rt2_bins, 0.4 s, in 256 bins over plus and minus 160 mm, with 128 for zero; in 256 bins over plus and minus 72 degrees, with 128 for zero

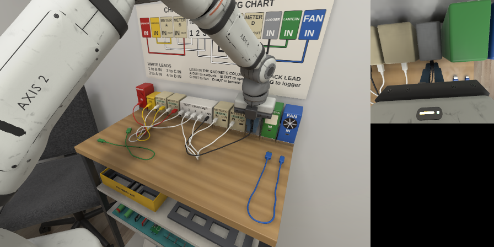R 390 -582 52, 19 -17 -97, -67 -74 -1, 9. Base. Camera -108 -260 398, 85 -16 -50, -21 -98 -5

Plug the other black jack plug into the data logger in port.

0 130 126 128 128 128 128 255 128 128 128
